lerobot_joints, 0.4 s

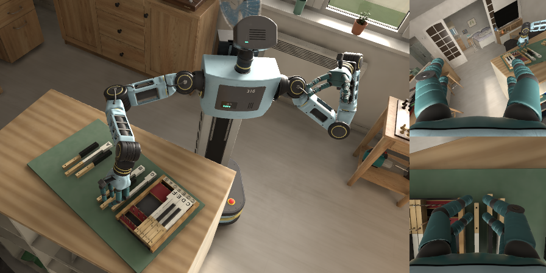R joints 45 78 -37 100 -119 88 -30, 503 -501 88, 30 -29 -91, -69 -72 0, 16, tips 19 -16 131, 19 16 131, -19 17 131, -19 -17 131. L joints 43 49 50 140 -69 97 -92, 279 257 440, 74 -67 -8, -63 -65 -42, 112, tips 19 66 131, 19 -66 131, -19 -66 131, -19 66 131. Torso joints 657. Base. Camera 1108 -342 1184, -63 14 -76, 8 99 12
{"right_j1.pos": 45.0, "right_j2.pos": 77.5, "right_j3.pos": -36.6, "right_j4.pos": 99.9, "right_j5.pos": -118.9, "right_j6.pos": 87.8, "right_j7.pos": -30.1, "right_grip.pos": 14, "right_thumb_x.pos": 18.8, "right_thumb_y.pos": -16.0, "right_thumb_z.pos": 130.8, "right_index_x.pos": 18.6, "right_index_y.pos": 15.8, "right_index_z.pos": 131.2, "right_middle_x.pos": -18.6, "right_middle_y.pos": 16.6, "right_middle_z.pos": 130.9, "right_ring_x.pos": -18.6, "right_ring_y.pos": -16.6, "right_ring_z.pos": 131.0, "left_j1.pos": 43.2, "left_j2.pos": 48.7, "left_j3.pos": 50.3, "left_j4.pos": 140.3, "left_j5.pos": -69.1, "left_j6.pos": 97.4, "left_j7.pos": -91.9, "left_grip.pos": 100, "left_thumb_x.pos": 18.6, "left_thumb_y.pos": 66.1, "left_thumb_z.pos": 131.0, "left_index_x.pos": 18.6, "left_index_y.pos": -66.2, "left_index_z.pos": 131.0, "left_middle_x.pos": -18.6, "left_middle_y.pos": -66.2, "left_middle_z.pos": 131.0, "left_ring_x.pos": -18.6, "left_ring_y.pos": 66.2, "left_ring_z.pos": 131.0, "t1.pos": 657.0, "forward.pos": 0.0, "left.pos": 0.0, "turn_left.pos": 0.0}

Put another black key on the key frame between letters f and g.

{"right_j1.pos": 40.7, "right_j2.pos": 82.5, "right_j3.pos": -37.0, "right_j4.pos": 97.5, "right_j5.pos": -112.9, "right_j6.pos": 83.0, "right_j7.pos": -33.7, "right_grip.pos": 14, "right_thumb_x.pos": 18.8, "right_thumb_y.pos": -16.6, "right_thumb_z.pos": 130.6, "right_index_x.pos": 18.6, "right_index_y.pos": 15.3, "right_index_z.pos": 130.4, "right_middle_x.pos": -18.6, "right_middle_y.pos": 16.6, "right_middle_z.pos": 131.0, "right_ring_x.pos": -18.6, "right_ring_y.pos": -16.7, "right_ring_z.pos": 130.7, "left_j1.pos": 43.2, "left_j2.pos": 48.8, "left_j3.pos": 50.3, "left_j4.pos": 140.3, "left_j5.pos": -69.1, "left_j6.pos": 97.4, "left_j7.pos": -91.9, "left_grip.pos": 100, "left_thumb_x.pos": 18.6, "left_thumb_y.pos": 66.1, "left_thumb_z.pos": 131.0, "left_index_x.pos": 18.6, "left_index_y.pos": -66.2, "left_index_z.pos": 131.0, "left_middle_x.pos": -18.6, "left_middle_y.pos": -66.2, "left_middle_z.pos": 131.0, "left_ring_x.pos": -18.6, "left_ring_y.pos": 66.2, "left_ring_z.pos": 131.0, "t1.pos": 657.0, "forward.pos": 0.0, "left.pos": 0.0, "turn_left.pos": 0.0}
